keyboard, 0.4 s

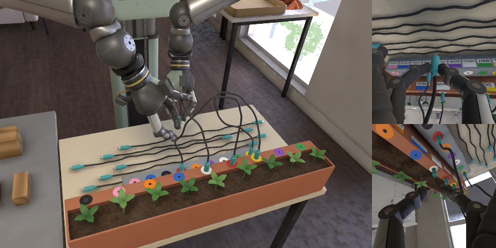R 2 469 537, 53 85 -4, 23 -10 97, 21, tips 0 -20 145, 23 101 131, 0 19 147, -23 102 130. L 18 586 733, 5 88 -48, 99 2 14, 7, tips 0 14 143, 23 -78 145, 0 -11 146, -23 -85 142. Base. Camera 711, 4 64 77, 100 -7 0

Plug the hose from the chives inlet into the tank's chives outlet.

L> d67 r4 w17 q8 x7 ring 0 3 2
